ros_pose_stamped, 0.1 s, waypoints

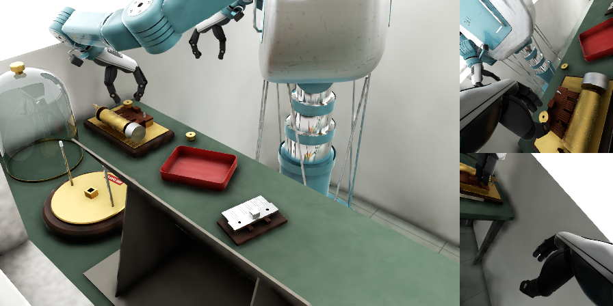R 323 -89 95, 0 0 -100, 100 0 0, 55, tips 15 12 124, 21 82 126, 4 82 125. L 468 195 82, 0 0 -100, 83 55 0, 34, tips 15 -22 124, 24 -71 125, 6 -72 125. Base. Camera -24 1139 617, 19 -80 -57, -98 -22 -1
right_pose: {position: {x: 0.3227, y: -0.0890, z: 0.0946}, orientation: {x: -0.707, y: -0.707, z: 0.000, w: 0.000}}
right_gripper: {position: 0.0548}
right_thumb: {thumb_x: 0.0152, thumb_y: 0.0121, thumb_z: 0.1242}
right_index: {index_x: 0.0211, index_y: 0.0818, index_z: 0.1256}
right_middle: {middle_x: 0.0042, middle_y: 0.0820, middle_z: 0.1254}
left_pose: {position: {x: 0.4677, y: 0.1948, z: 0.0821}, orientation: {x: 0.473, y: 0.881, z: -0.001, w: 0.001}}
left_gripper: {position: 0.0344}
left_thumb: {thumb_x: 0.0148, thumb_y: -0.0221, thumb_z: 0.1242}
left_index: {index_x: 0.0240, index_y: -0.0713, index_z: 0.1254}
left_middle: {middle_x: 0.0060, middle_y: -0.0717, middle_z: 0.1252}
base: {forward: 0.0000, left: 0.0000, turn_left: 0.000}

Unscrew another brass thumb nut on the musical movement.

right_pose: {position: {x: 0.3227, y: -0.0887, z: 0.0947}, orientation: {x: -0.707, y: -0.707, z: 0.000, w: 0.000}}
right_gripper: {position: 0.0543}
right_thumb: {thumb_x: 0.0153, thumb_y: 0.0114, thumb_z: 0.1244}
right_index: {index_x: 0.0211, index_y: 0.0826, index_z: 0.1257}
right_middle: {middle_x: 0.0042, middle_y: 0.0822, middle_z: 0.1254}
left_pose: {position: {x: 0.4673, y: 0.1958, z: 0.0791}, orientation: {x: 0.473, y: 0.881, z: 0.000, w: 0.002}}
left_gripper: {position: 0.0258}
left_thumb: {thumb_x: 0.0148, thumb_y: -0.0270, thumb_z: 0.1242}
left_index: {index_x: 0.0240, index_y: -0.0667, index_z: 0.1254}
left_middle: {middle_x: 0.0060, middle_y: -0.0671, middle_z: 0.1251}
base: {forward: 0.0004, left: 0.0002, turn_left: -0.001}
